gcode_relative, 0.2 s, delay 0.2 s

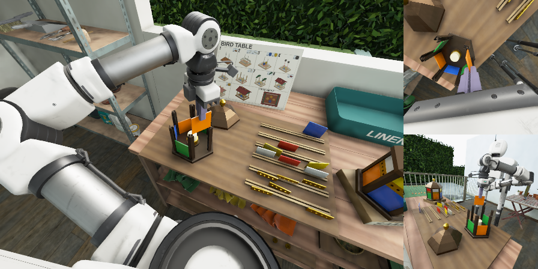R 612 83 241, 0 0 -100, -76 -65 0, 2. Base. Camera 247 14 576, 65 12 -75, 18 -98 0

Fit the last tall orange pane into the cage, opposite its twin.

G91 G1 X-0.1 Y0.2 Z-19.6 A0.0 B0.0 C0.0 S0.3
